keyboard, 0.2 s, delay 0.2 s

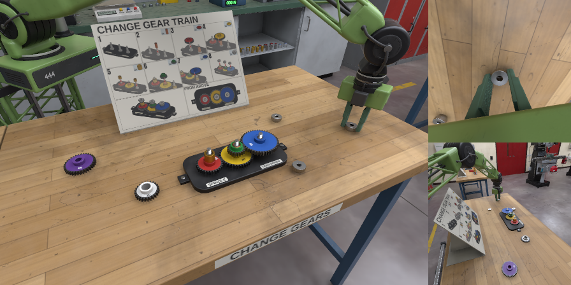R 387 424 609, 0 100 0, 76 0 -65, 30. Base. Camera 1279, -1 61 79, 100 2 0

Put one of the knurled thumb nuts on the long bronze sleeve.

> a15 r29 s6 q5 x30
